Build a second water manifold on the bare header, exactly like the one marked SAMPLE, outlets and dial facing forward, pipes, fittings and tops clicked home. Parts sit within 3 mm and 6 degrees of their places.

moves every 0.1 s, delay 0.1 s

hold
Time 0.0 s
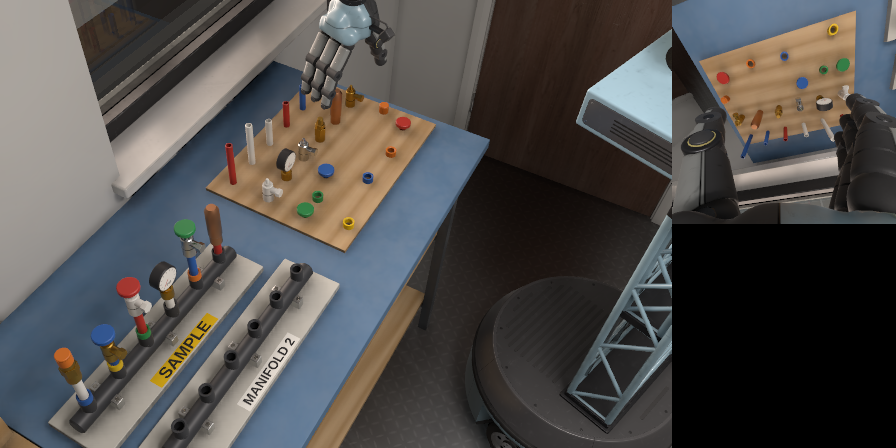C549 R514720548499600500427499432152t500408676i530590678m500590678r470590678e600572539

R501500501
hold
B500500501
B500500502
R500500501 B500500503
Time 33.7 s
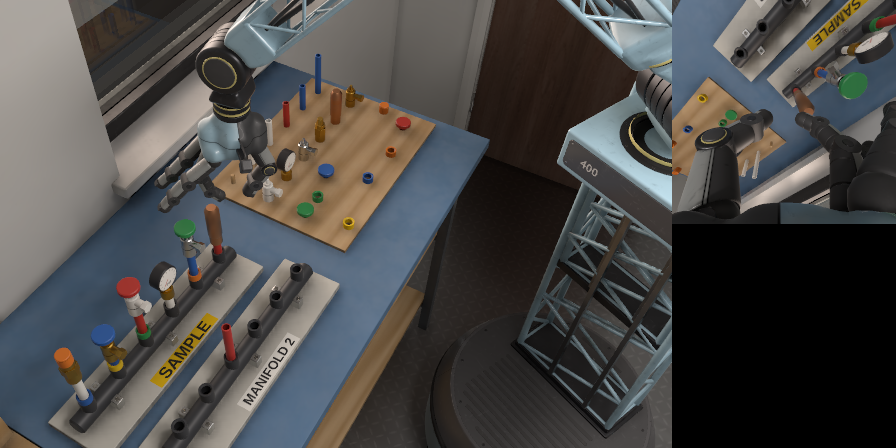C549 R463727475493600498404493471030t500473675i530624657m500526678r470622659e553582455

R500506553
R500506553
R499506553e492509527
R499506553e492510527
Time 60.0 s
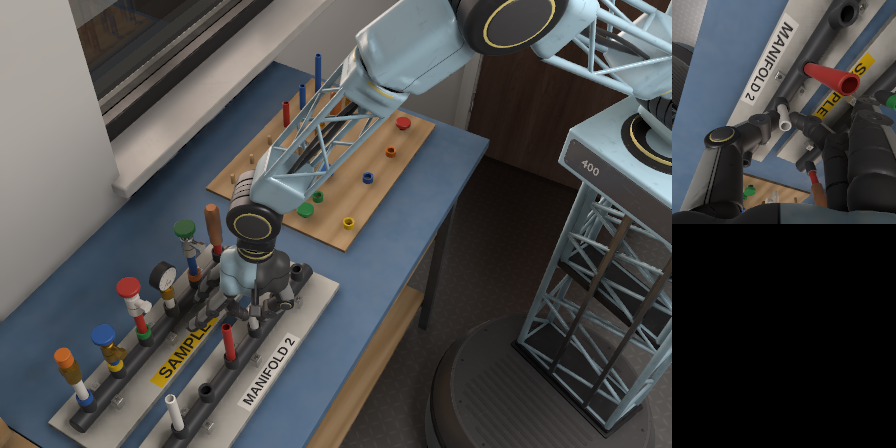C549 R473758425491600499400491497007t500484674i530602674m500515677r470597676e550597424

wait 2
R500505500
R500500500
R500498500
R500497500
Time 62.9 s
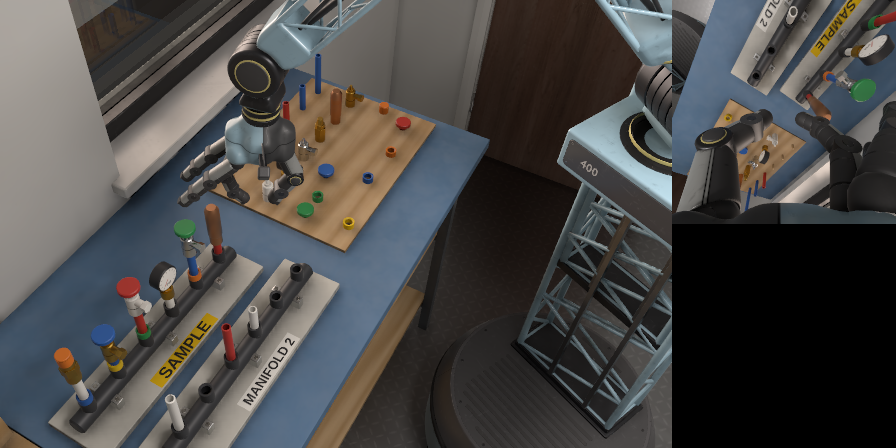C549 R475722469492600498401492490030t500472676i530625657m500526678r470624657e562573452

R503510553501498500500
R503512553501498500500
R503514552500498500500
R502515552500497500500
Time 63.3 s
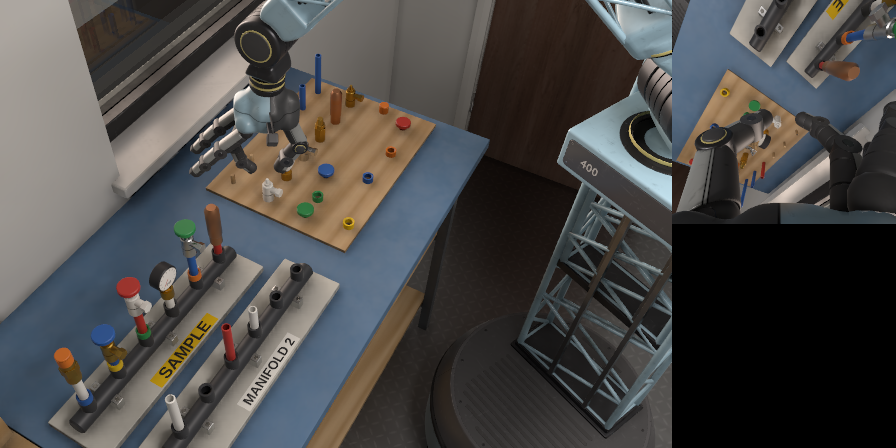C549 R476727492493600499401493487030t500472676i530625657m500526678r470624657e557576466

R502515552
R503515552500498500500
R504515552500498500500
R503515552501498500500
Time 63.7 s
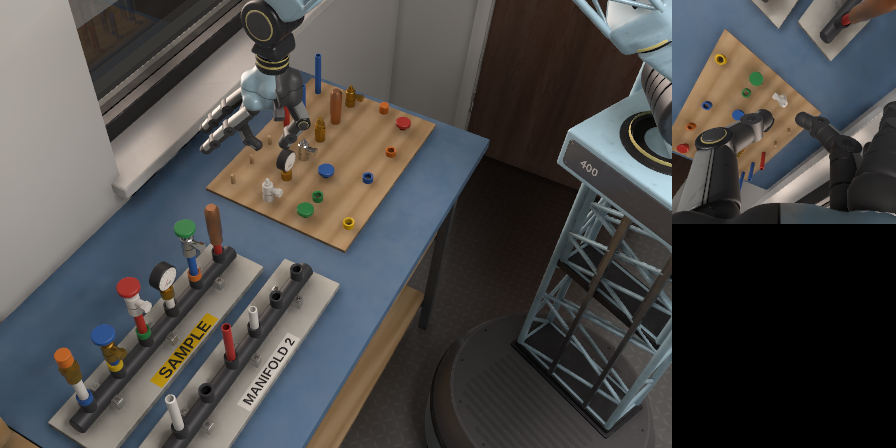C549 R477734515494600498402494483030t500472676i530625657m500526678r470624657e553582481

R503515552501497500500
R502515551500497500500
R503515552500498500500
R503515552500498500500
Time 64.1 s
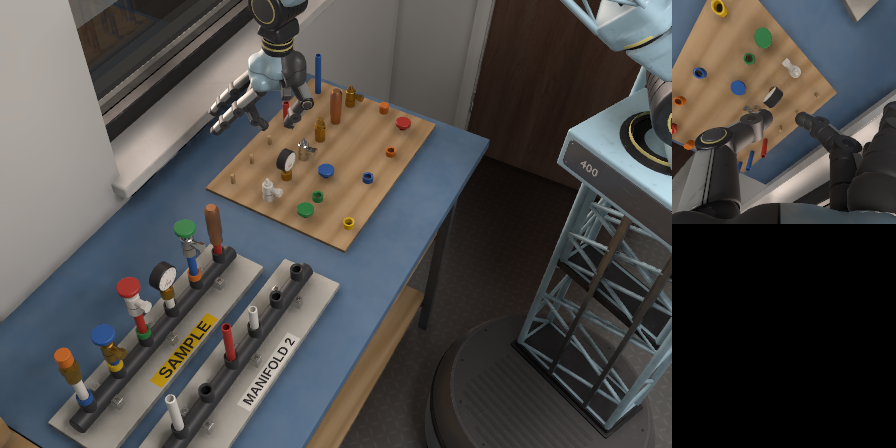C549 R478741538495600498402494479030t500472676i530625657m500526678r470624657e549590496

R503515551501498500500
R503515551501498500500e495522529
R503515550500498500500e497523529
R502514546500498501500
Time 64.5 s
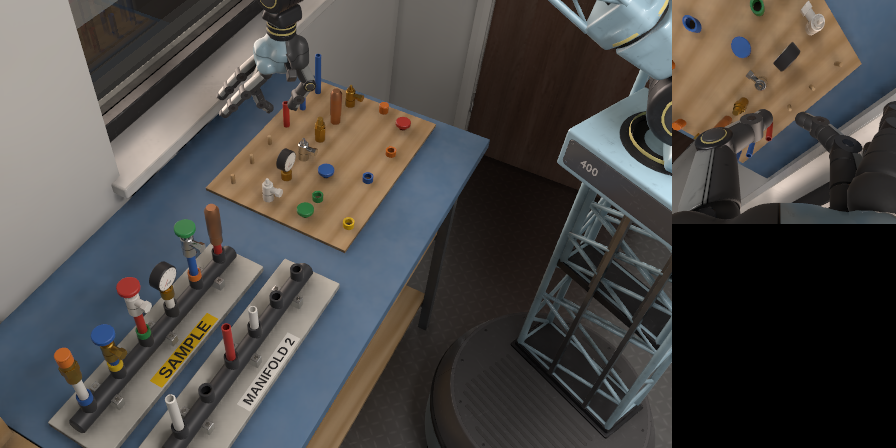C549 R478747560495600498403495476030t500472676i530625657m500526678r470624657e547600510

R502514540501498501500
R502514532
R502515525501499500500
R501515516
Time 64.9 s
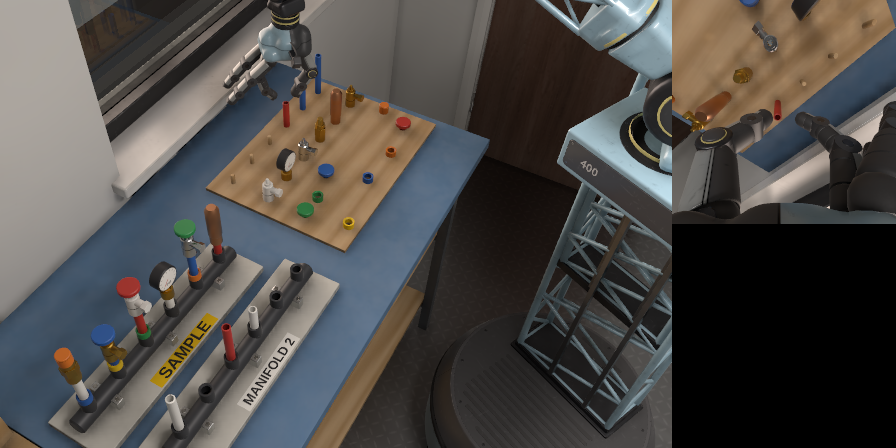C549 R479754577495600498404495473030t500472676i530625657m500526678r470624657e547609519

R501513509
R500507503
hold
hold
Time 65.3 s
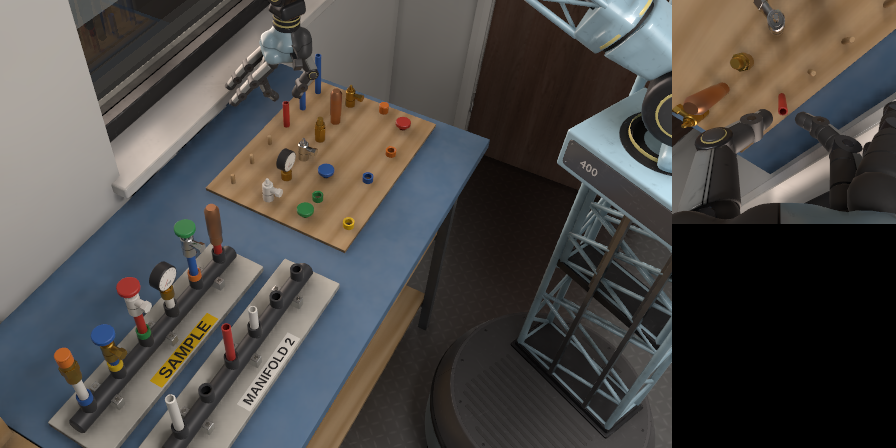C549 R479758580495600499404495473030t500472676i530625657m500526678r470624657e546612522

hold
R500506500
R500512500
R500516501
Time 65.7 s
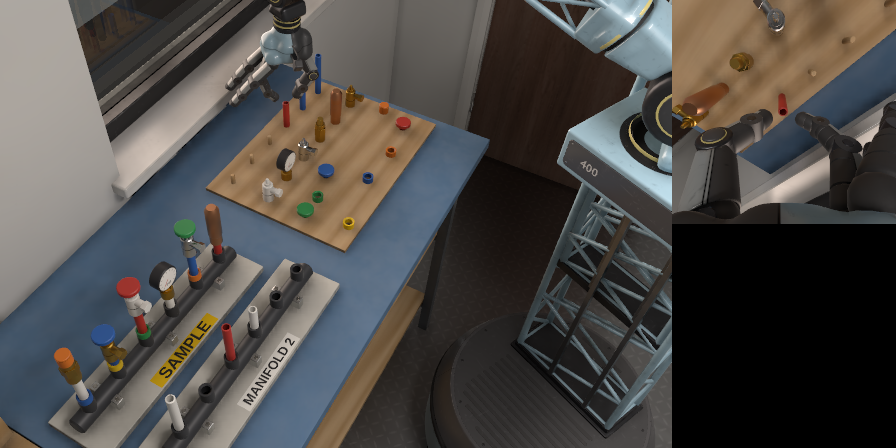C549 R479760580495600499404495473030t500472676i530625657m500526678r470624657e546614522

R499515501
R500513500
R500510500
R500505500
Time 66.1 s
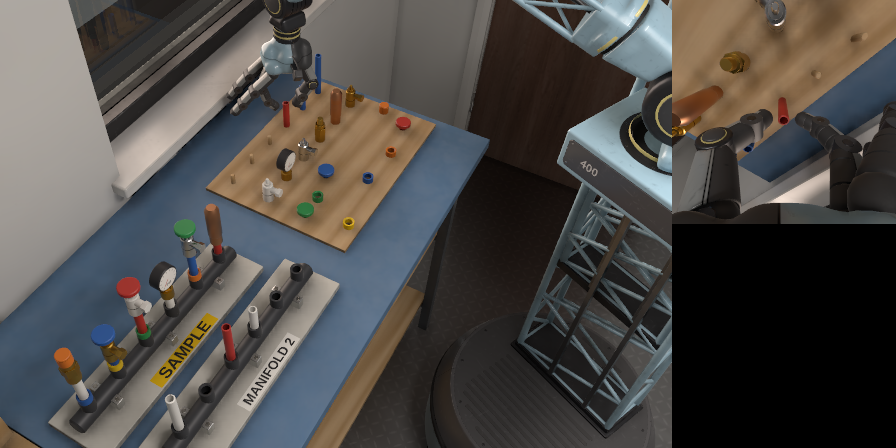C549 R479766581495600499404495473030t500472676i530625657m500526678r470624657e544618523

hold
R500500500
hold
hold
hold
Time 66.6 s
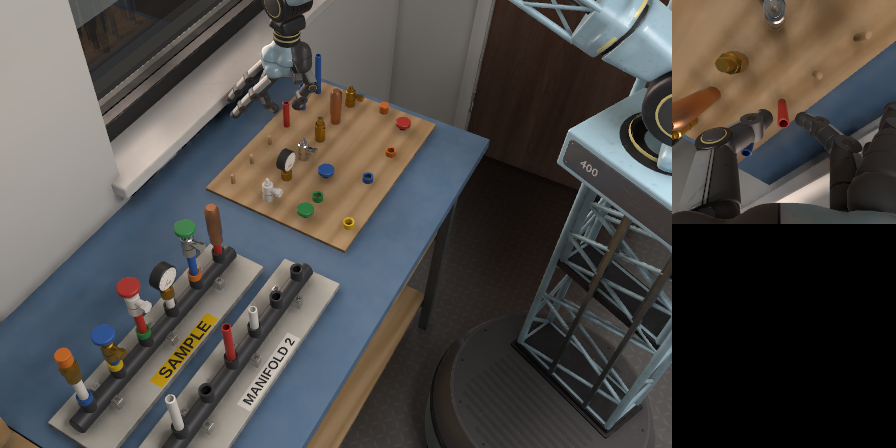C549 R479767581495600499404495473030t500472676i530625657m500526678r470624657e544618524

R501501501t500503500m500496500
R501502501t500504500m500495500
R501502501t500504500m500495500
Rt500504500m500495500
Rt500504500m500495500
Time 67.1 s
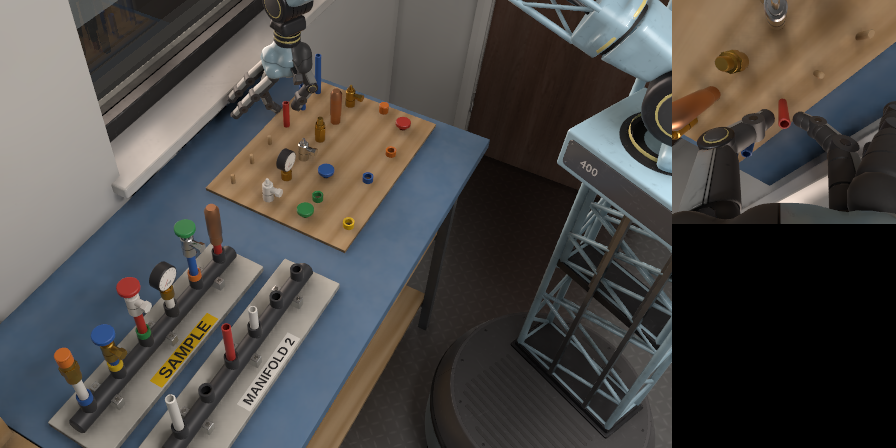C549 R479768581495600499404495473022t500476676i530625657m500521678r470624657e544619524

Rt500504500m500495500
Rt500504500m500495500
R500499499t500504500m500495500
R500494499t500499500m500499499
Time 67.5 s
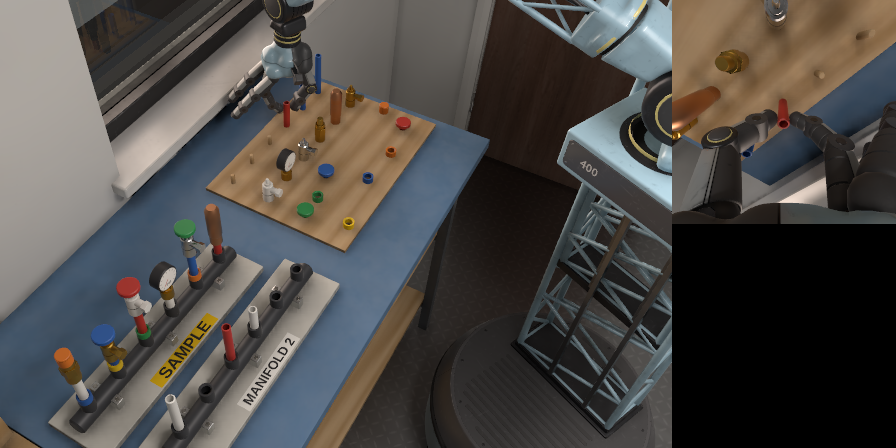C549 R479768581495600499404495473013t500480676i530625657m500516678r470624657e544619524

R500489500t500510496i500496503m500483492r500497503
R500485500t500520491i500493506m500468483r500494505
R500484500t500529485i500493506m500459474r500493506
R500485500t500528486i500492506m500460476r500492506
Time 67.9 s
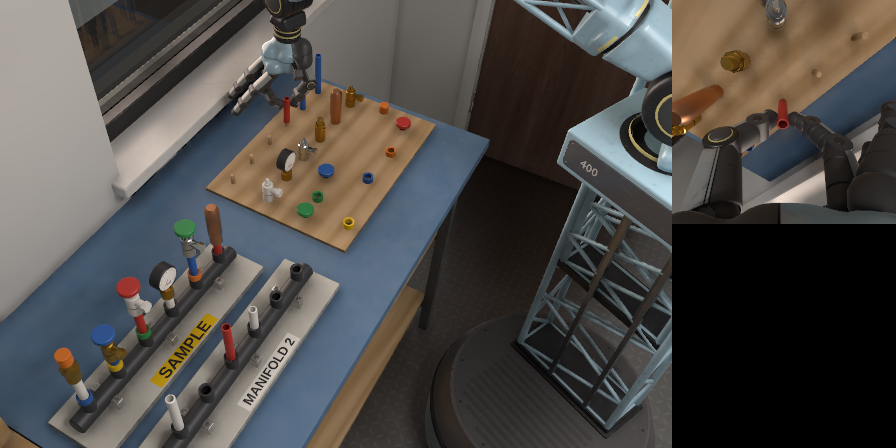C549 R479763581495600499404495473009t500481675i530620660m500513677r470621660e545615523

R501489500i500492506r500492506
R500494500i500492506r500492506
Ri500492505r500492505
R500500499i500492505r500492505
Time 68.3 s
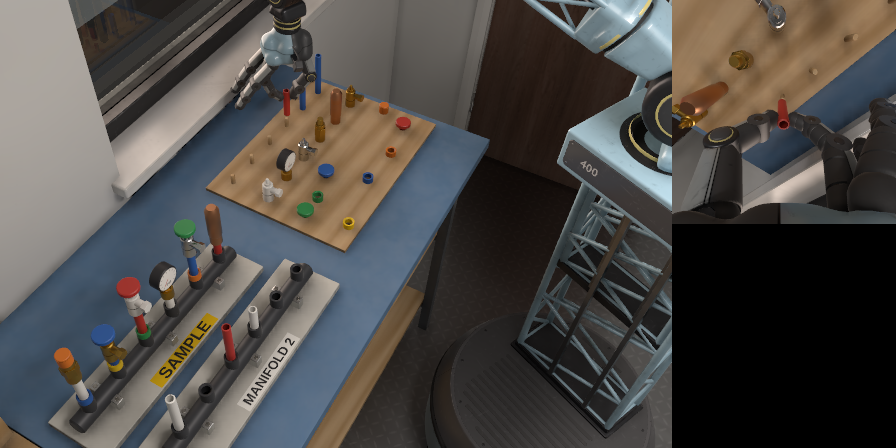C549 R479759581495600499404495473008t500482675i530611667m500513677r470612667e546613522

Ri500492505r500492505
R500498499i500492505r500492505
R500491498i500492504r500492504
R501483494
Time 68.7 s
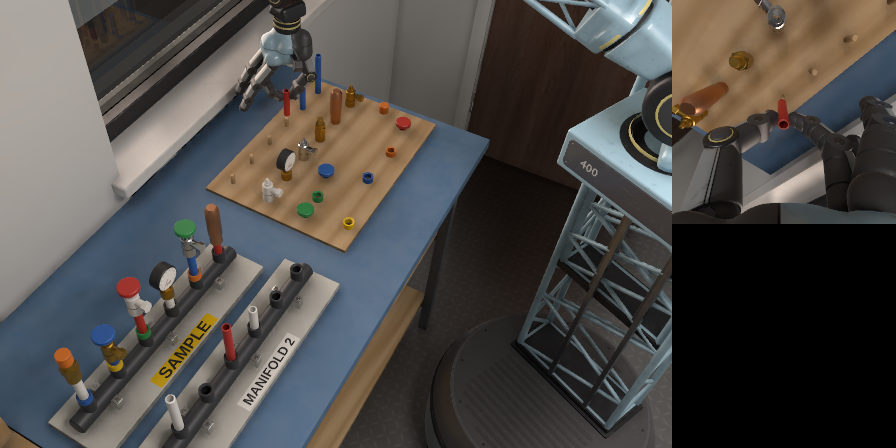C549 R479759581495600499404495473008t500482675i530602673m500513677r470602673e546612522

R502477485500502500500i500496502r500495502
R502474474500504500500i500497501r500496502
R503478461500505500500
R504483453500506499500
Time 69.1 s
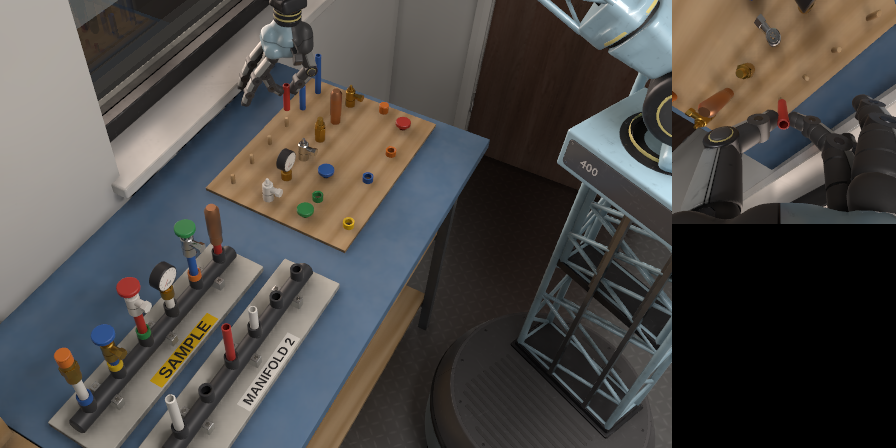C549 R480749572494600499403494477008t500482675i530596676m500513677r470596676e549601514

R505488449499507499500e499477463
R504491448499508499500
R504494447500508499500
R504495448500507500500
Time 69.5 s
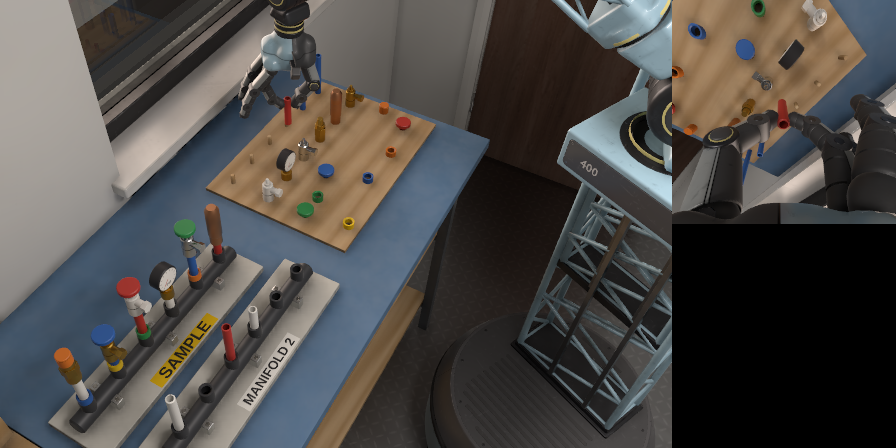C549 R482744550495600499401495488008t500482675i530595676m500513677r470595676e549591497

R504495447500507500500
R504494447500507499500
R504495447499507499500
R504495447499507500500
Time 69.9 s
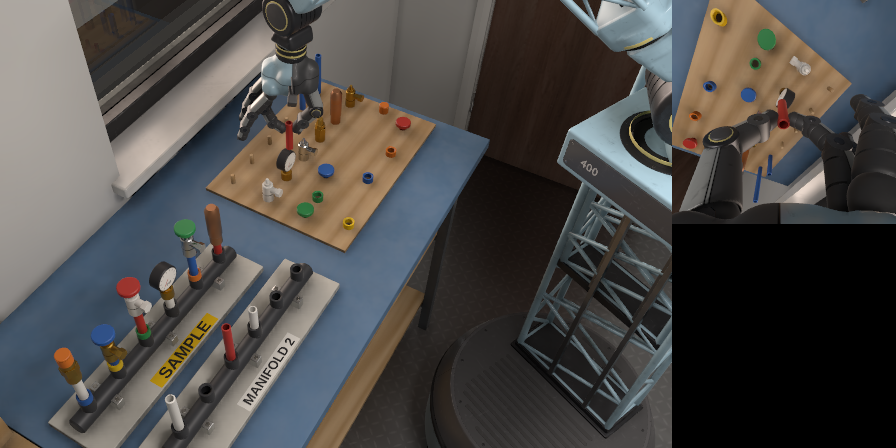C549 R484742527495600500400495498008t500482675i530595676m500513677r470595676e551584482

R505495448500507500500
R504495447500507499500
R504496446500507499500
R504495448500507499500
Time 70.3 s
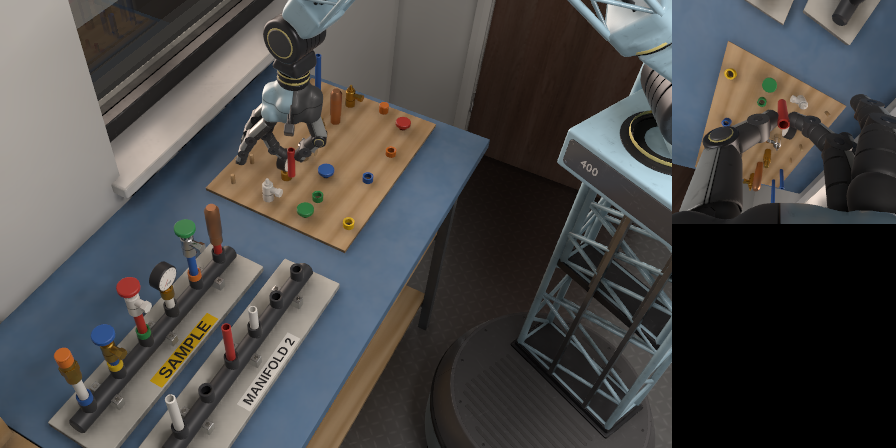C549 R486740504495600500401495510008t500482675i530595676m500513677r470594676e554580466

R504495448499507500500
R505496447499507500500
R504497448500507499500e509497460
R504500450500507499500e507500460
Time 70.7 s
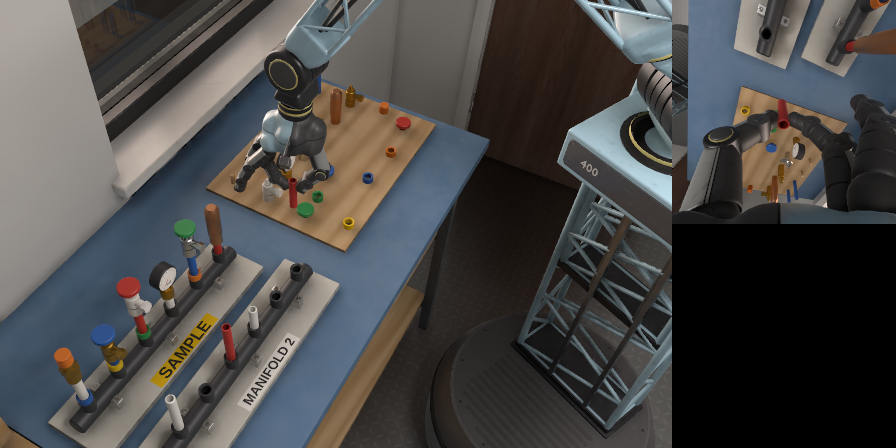C549 R488738481495600500402495521008t500482675i530595676m500513677r470594676e558577451

R504505454500506500500
R503510461500505500500
R502515471500504500500
R501518479500503500500
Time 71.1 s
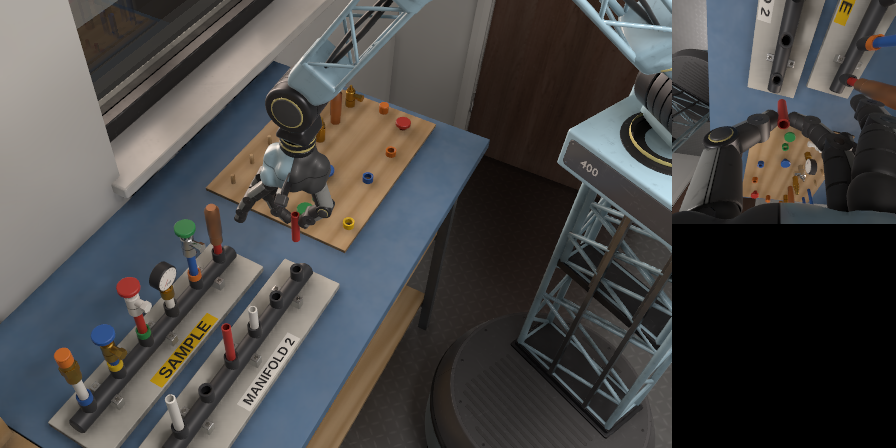C549 R490741462495600501404495529008t500482675i530595676m500513677r470594676e559579438

R501518488
R501515494
hold
R500502500
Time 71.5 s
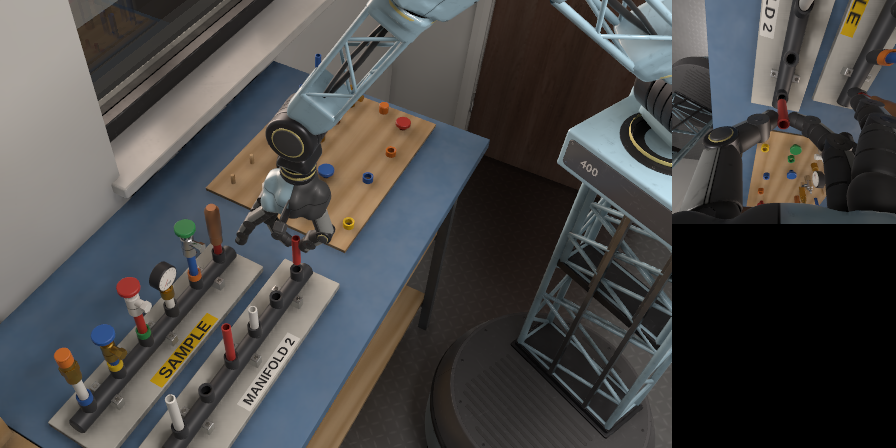C549 R491748457496600501405495531008t500482675i530595676m500513677r470594676e556583436

hold
R500500500500501500500
hold
hold
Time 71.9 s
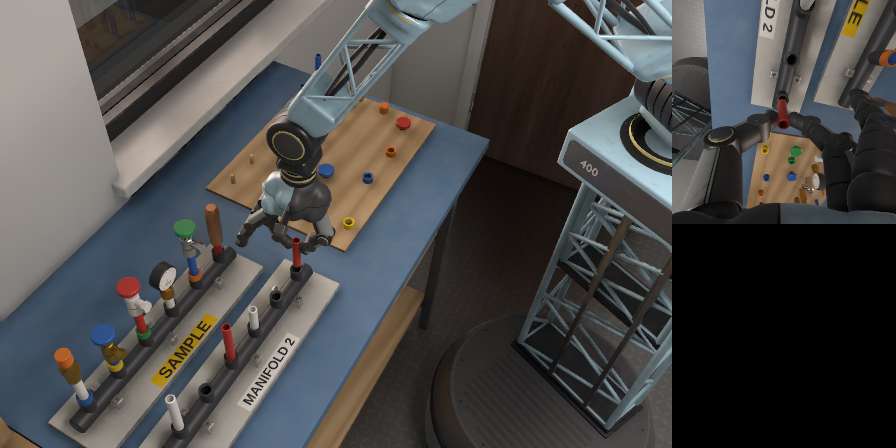C549 R491748457496600501405495532008t500482675i530595676m500513677r470594676e556583436

hold
hold
R500500501
hold
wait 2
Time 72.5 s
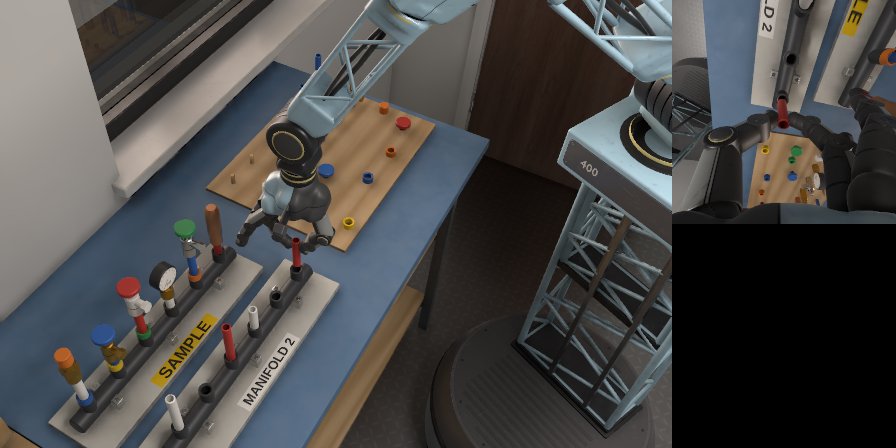C549 R491748458496600501405495532008t500482675i530595676m500513677r470594676e556583436

R499503500
R499507501
R500508501
R500506500499500501500
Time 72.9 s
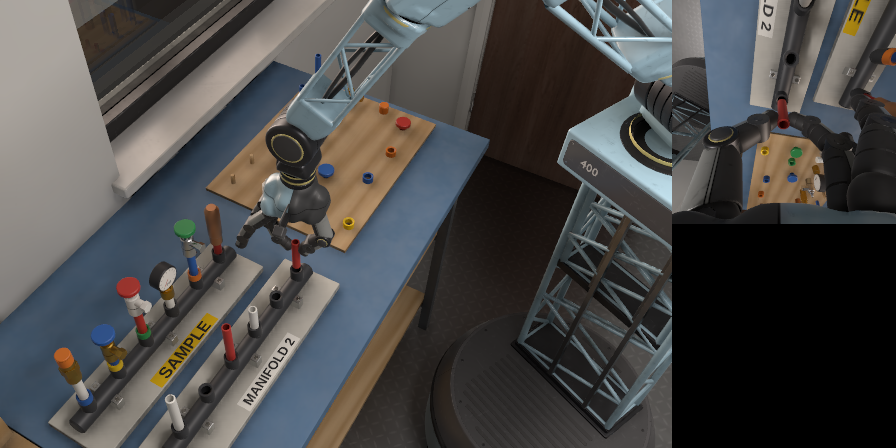C549 R490750458496600501405495532008t500482675i530595676m500513677r470594676e555584437

R500506500
R500507500
R500509500
R500510500
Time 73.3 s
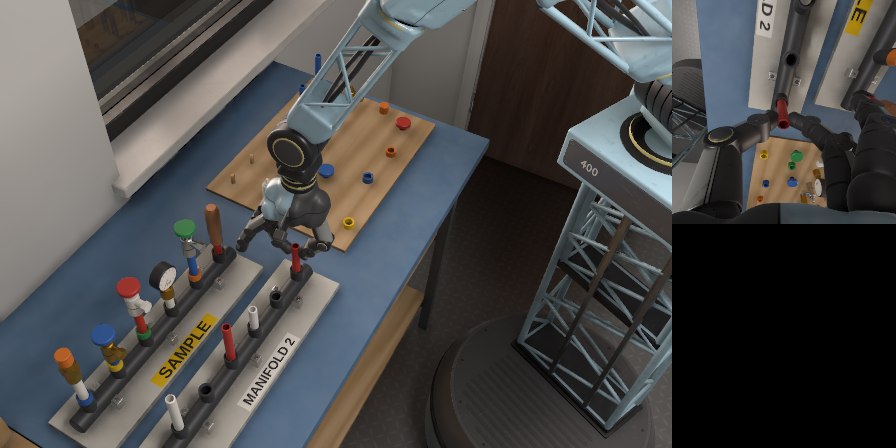C549 R490754458495600501405495532008t500482675i530595676m500513677r470594676e553586438

R500510500
R500509500
R500508500
R500507500
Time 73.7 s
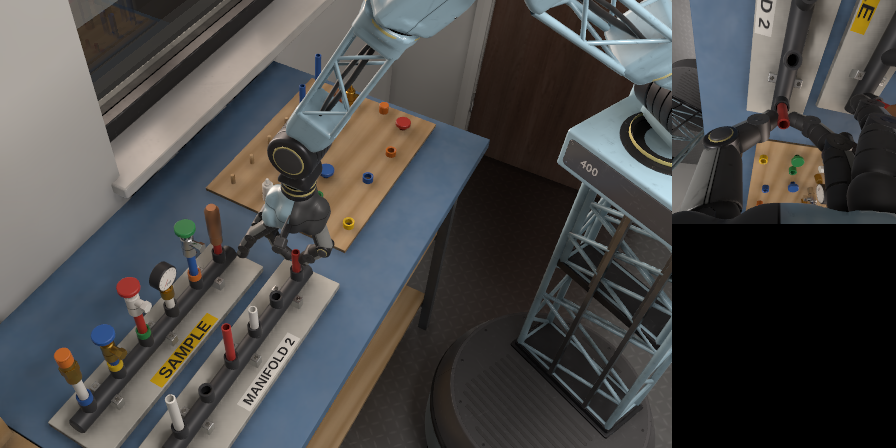C549 R490757458495600500405495532008t500482674i530595676m500514677r470594676e551589439

R500509500
R500512500
R500511500
hold
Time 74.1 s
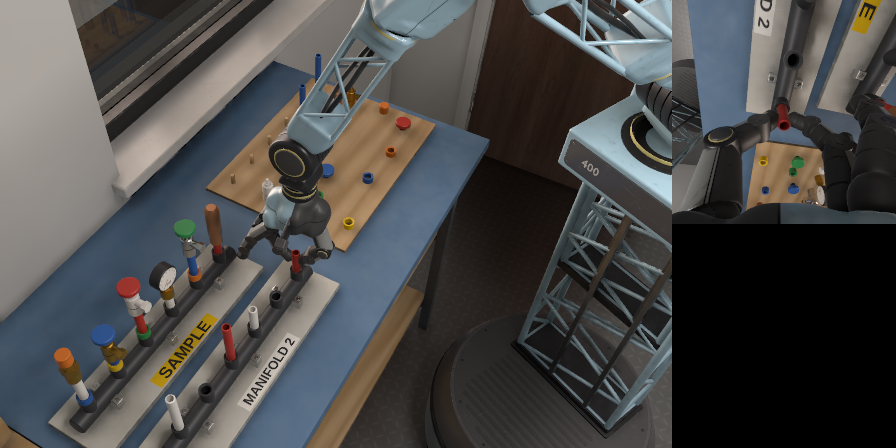C549 R490758458494600500405494532008t500483674i530595676m500514677r470594676e550589439

hold
R500504500
R500499500
R500498500
R500497500
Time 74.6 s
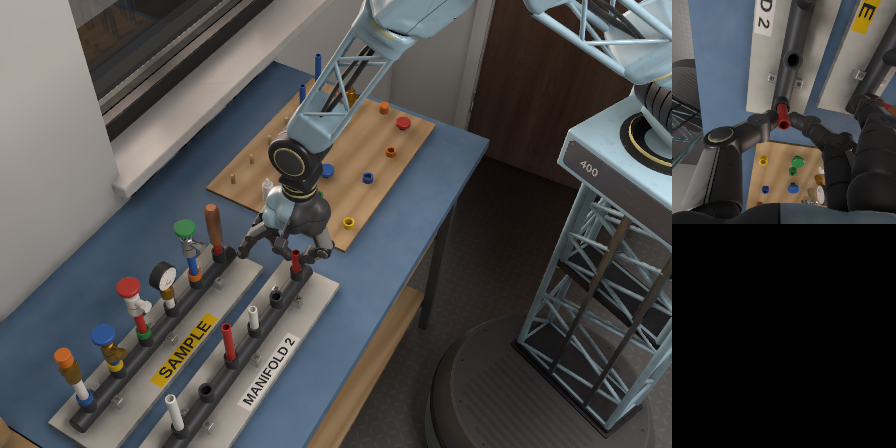C549 R490758458495600500405495532008t500482674i530595676m500514677r470594676e551588439

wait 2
R499499500t500521491m500468483
R499501500t500507497m500488495
Rt500499500m500500501
Rm500501500
hold
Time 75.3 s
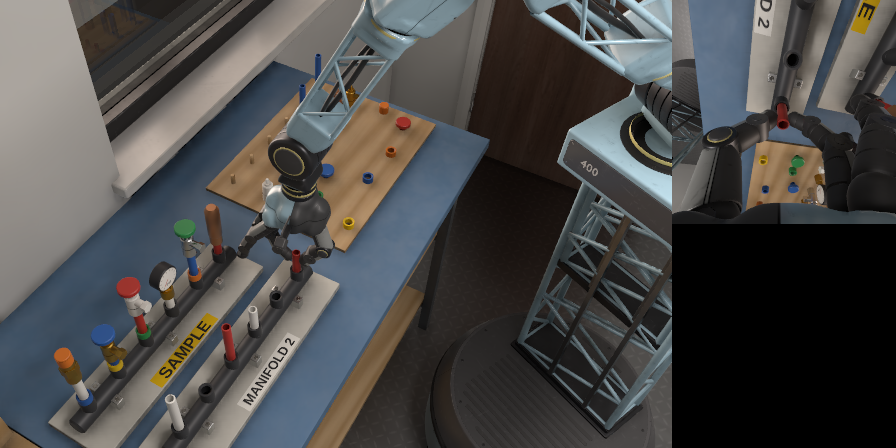C549 R490758458495600500405495532012t500479675i530595676m500515678r470594676e551588439

R500499500t500500499m500501499
R500491500t500498500m500503500
R500482500t500493500i500510495m500509500r500510495
R501471501t500491500i500519489m500510500r500519490
R501462503t500493501i500520488m500507501r500523486
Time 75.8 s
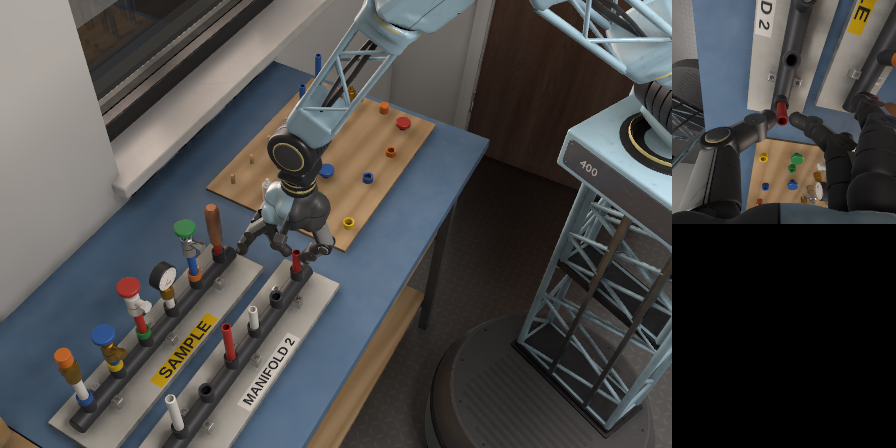C549 R490752458494600500405495532021t500476675i530599674m500520677r470599674e555584439

R501456509500499499500t500497501i500519487
R500453515500498499500t500501501i500513491r500510492
R500456526500497499500i500508494r500508493e521478509
R500463535500495499500t500501500i500504497
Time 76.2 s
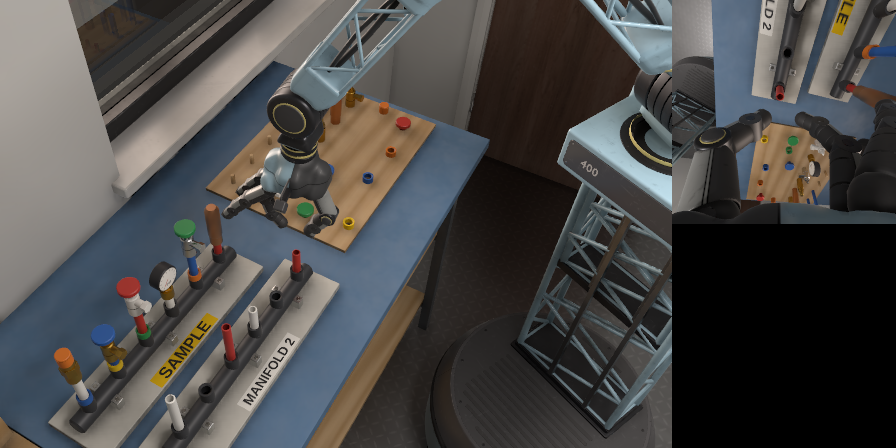C549 R490733463494600500405495530030t500471676i530622659m500525678r470620661e565572441

R500473543500494499500
R500482550501494500500i500501499
R500492552501494500500r500501499
R500498552500494499500
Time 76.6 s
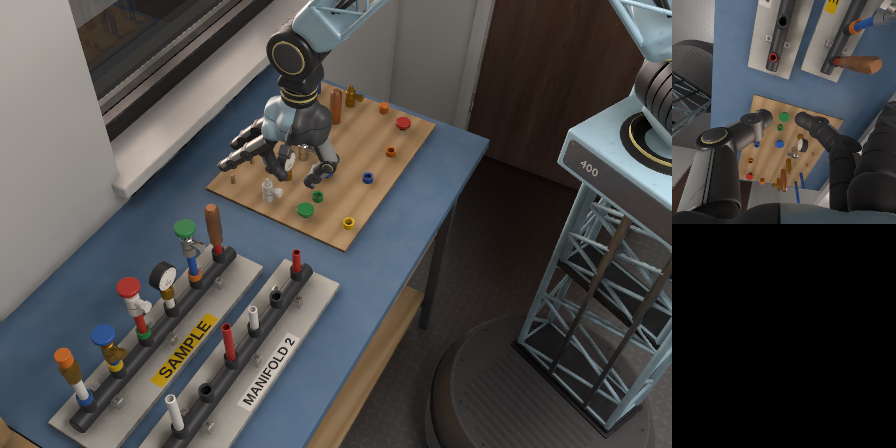C549 R490722482494600500402494521030t500472676i530624658m500525678r470624657e567568453

R499504553500494499500i500502498
R499507554500494500500
R500510552500493501500
R500512551500493501500
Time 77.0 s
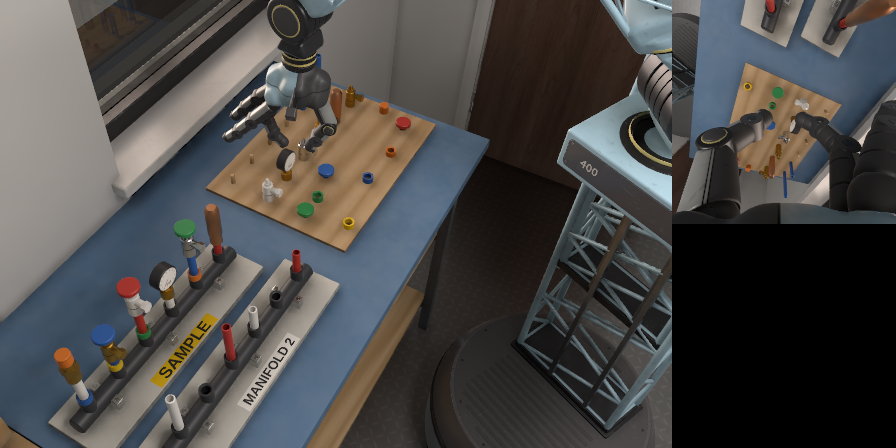C549 R489724506495600500401495512030t500472676i530623659m500525678r470625657e562571468

R501515551500494500500
R500516552501494500500
R500517551501494500500
R500516550500494501500
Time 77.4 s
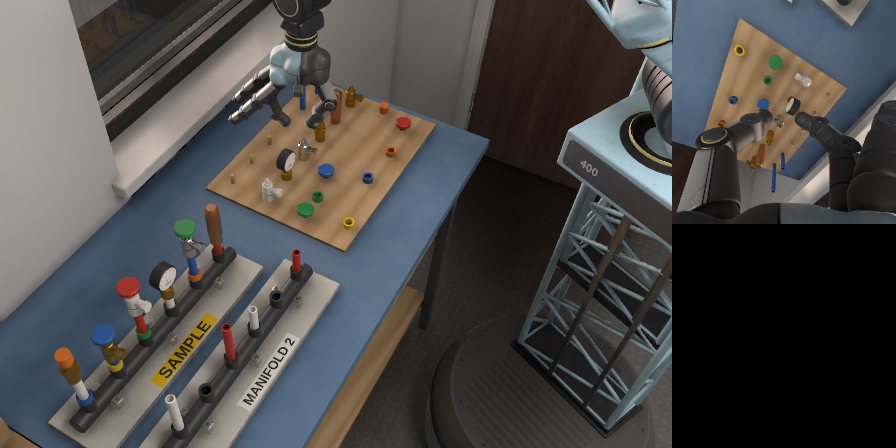C549 R489731528496600500400496501030t500472676i530623659m500525678r470625657e557578483

R500516550500494501500
R501516551500494501500e492520533
R500516550500494501500e492521533
R500516550501494501500e494522535
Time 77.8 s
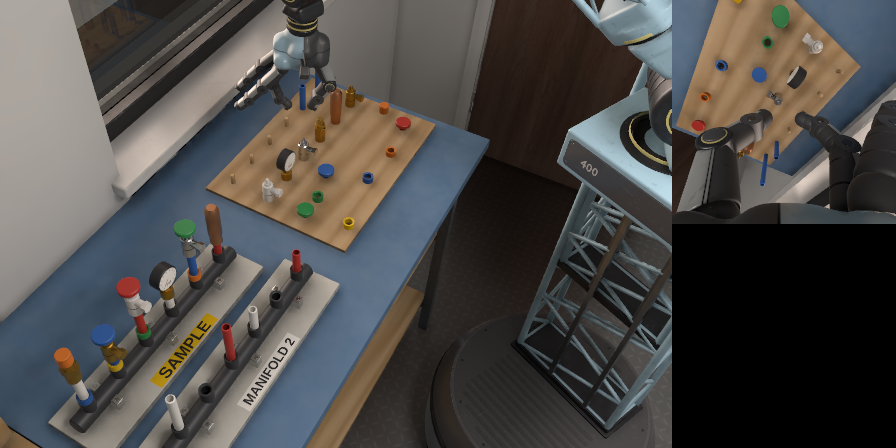C549 R489738550495600499400495492030t500472676i530623659m500525678r470625657e553587499

R500517551501494500500e496523536
R500517550500494500500e497525536
R500516550500494501500
R501516549501494501500
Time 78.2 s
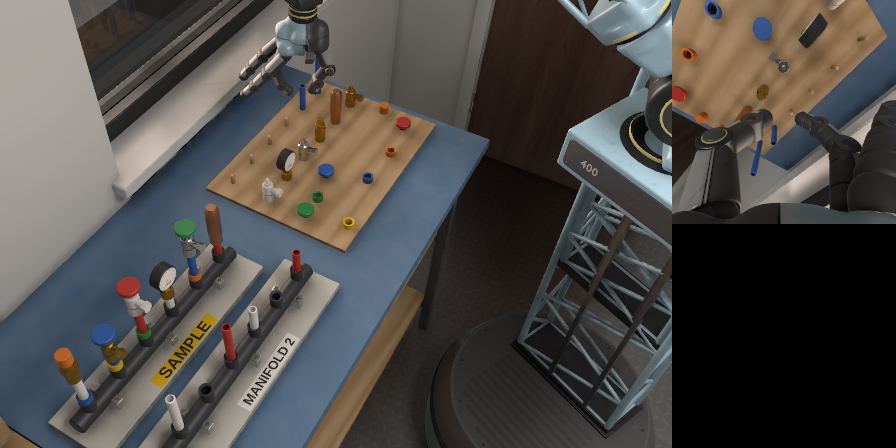C549 R489745572496600498402496483030t500472676i530623659m500525678r470625657e551598515

R500515545501495501500
R500514538501496501500
R500515531501496501500
R500515524500497501500
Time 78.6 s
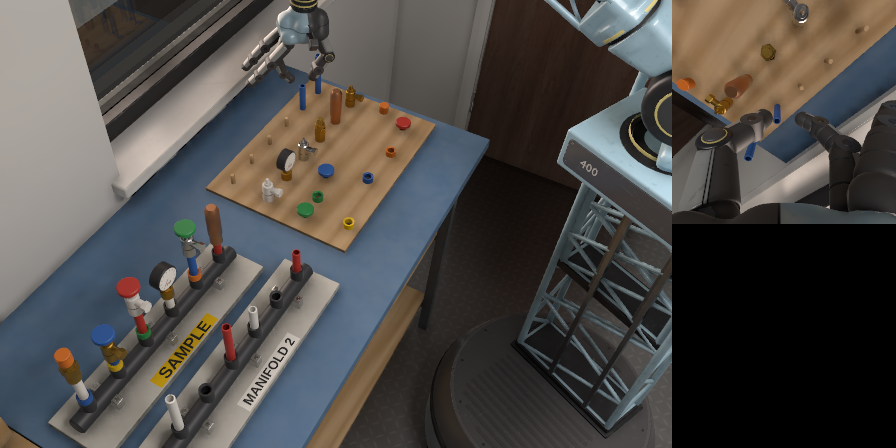C549 R488752591496600498403495475030t500472676i530623659m500525678r470625657e551609527

R500515515500498500500
R500513508
R500508503
hold
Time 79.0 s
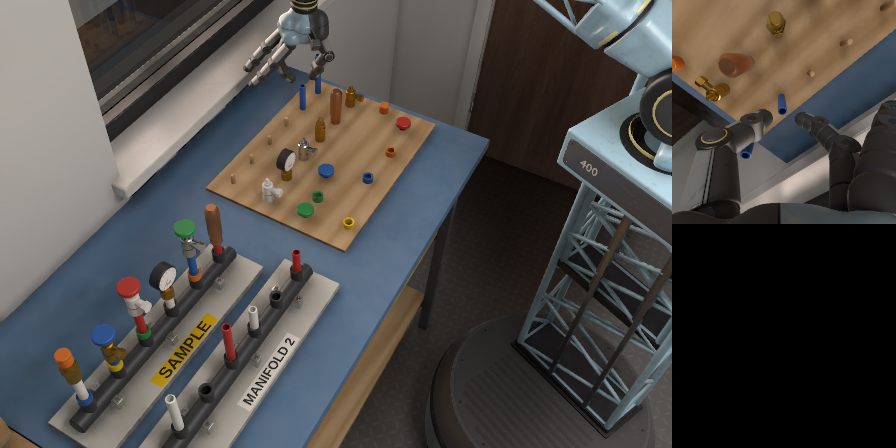C549 R488758597496600498404495472030t500472676i530623659m500525678r470625657e550615531

hold
hold
R500500499
hold
hold
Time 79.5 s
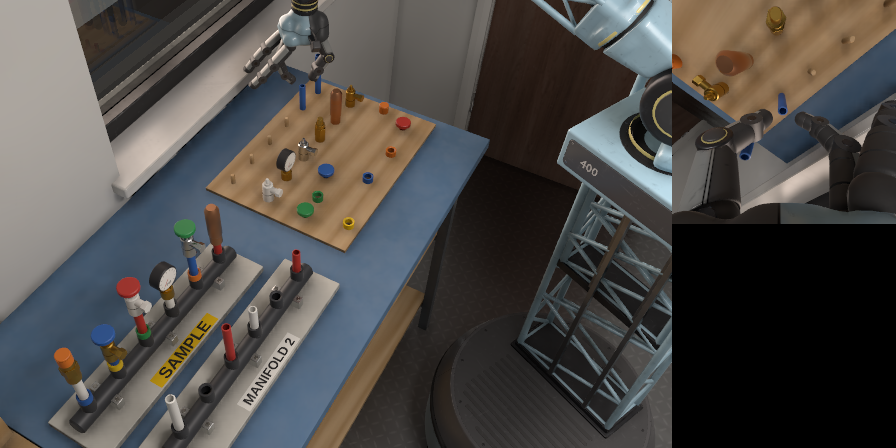C549 R488758597495600498404495473030t500472676i530623659m500525678r470625657e550615531

R501500499
hold
hold
hold
R500505500
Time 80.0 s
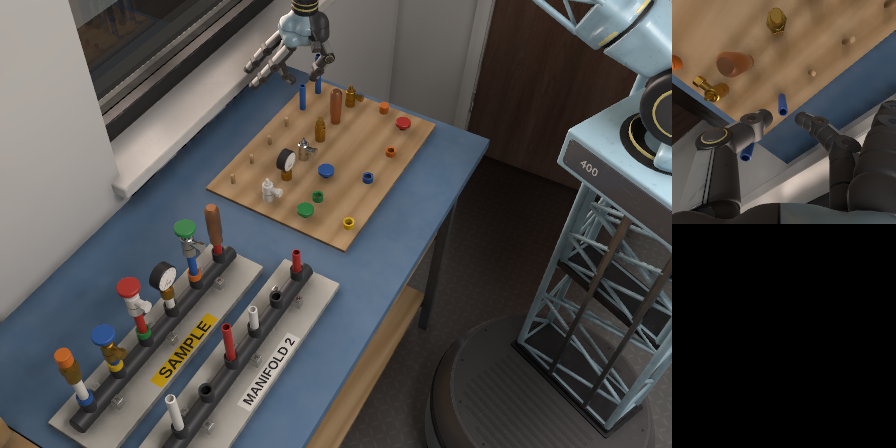C549 R489758597495600498404495473030t500472676i530623659m500525678r470625657e550615531

R500511500
R500516501
R500516501
R500513500
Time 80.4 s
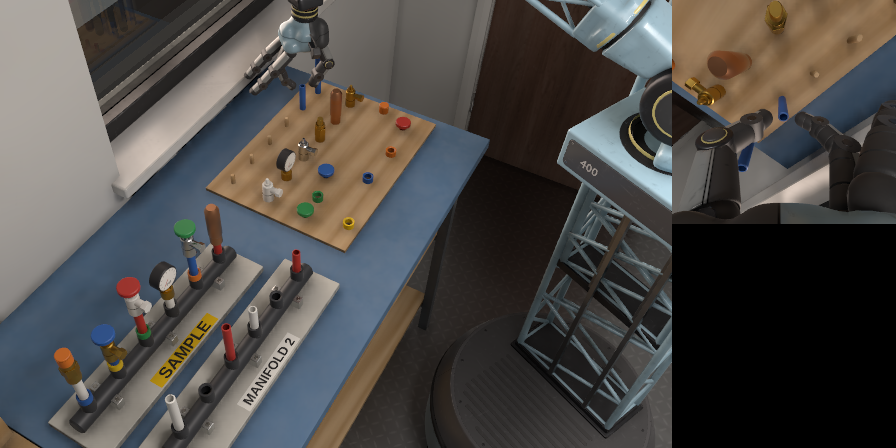C549 R488764597496600498404495473030t500472676i530623659m500525678r470625657e549619532

R500510500
R500506500
hold
hold
